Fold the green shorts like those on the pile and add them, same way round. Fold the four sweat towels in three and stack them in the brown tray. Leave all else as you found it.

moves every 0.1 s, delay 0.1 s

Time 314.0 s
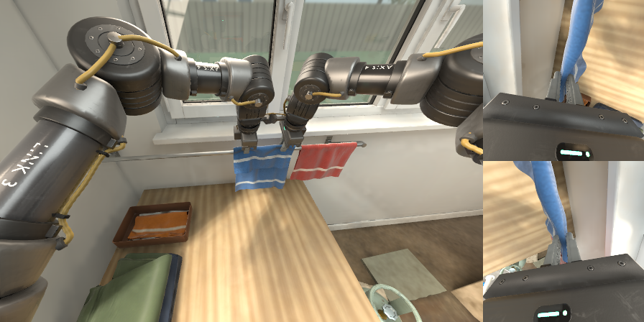C539 R539591381496593537491463592013e585516314 L503591378497593538509538408013e454514320 E503539

R500498499500500500497 L500498499
R500497499 L500497498500500500497
R500494498 L500494497
R500493497 L500493497
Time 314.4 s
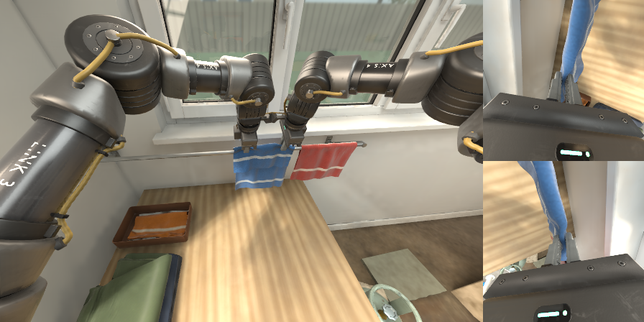C539 R539590381496593537491463592011e585516313 L503590377497593538509538408010e454514320 E503539

R500494497 L500494498
hold
hold
L500500500
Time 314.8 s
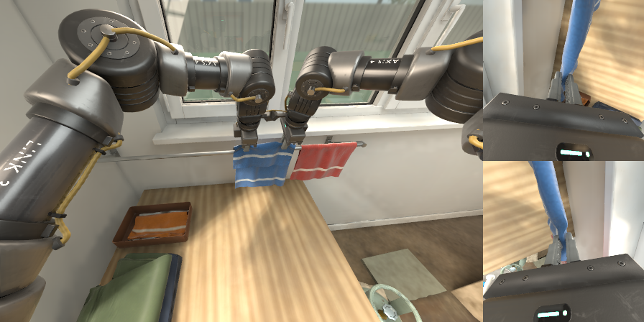C539 R539588380496593537491462592011e586514313 L503588377497593538509538408010e454512320 E503539

hold
hold
hold
L500499498
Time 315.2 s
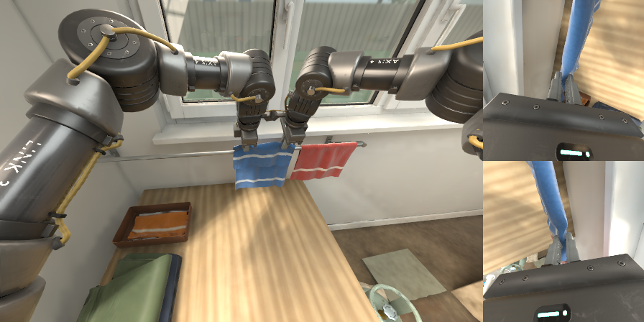C539 R539588380496593537491463592011e585514313 L503588377497593537509538408010e454512319 E503539

R500500499
hold
hold
hold
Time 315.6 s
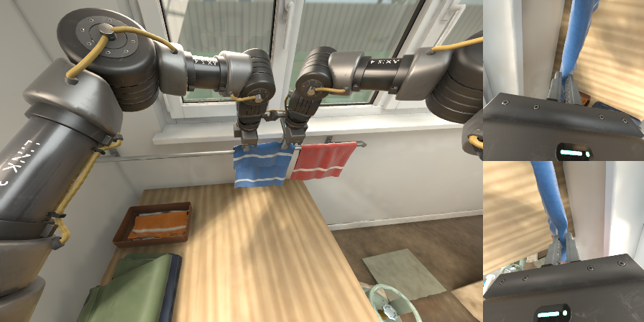C539 R539588380496593537491463592011e586514313 L503588376497593538509538408010e454512319 E503539

hold
hold
hold
hold
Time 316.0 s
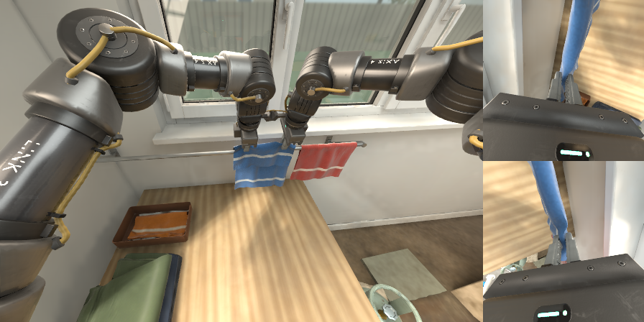C539 R539588380496593537491463592011e586514313 L503588376497593537509538408010e454512319 E503539

hold
hold
hold
hold
R500489494502500500495 L501489494502501501495
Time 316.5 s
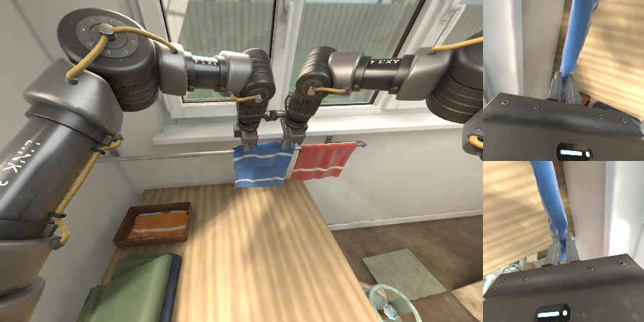C539 R539588380496593537491463592011e586514313 L503588376497593537509538408010e454512319 E503539

R501478488504501500500e508483488 L501479488504501501495
R502470481506501500500 L502471482506501501495e498473484
R502470477506500500500 L502470479506500501500e500468479
R502471475505500501500 L502470476506500501500e501469478
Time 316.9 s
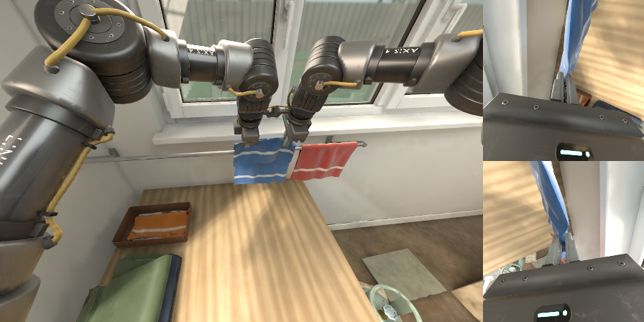C539 R540582376496591541492458591009e588509308 L504582373497591542508542409003e453507316 E503539

R503471475505500501500 L502471474505500501500e499473479
R503472472505500500500 L503472472505500501500e500471474
R502473469505500500500 L503473469505500501500e501469471
R503475465505500500500e513475472 L503475465505500501500e501473473
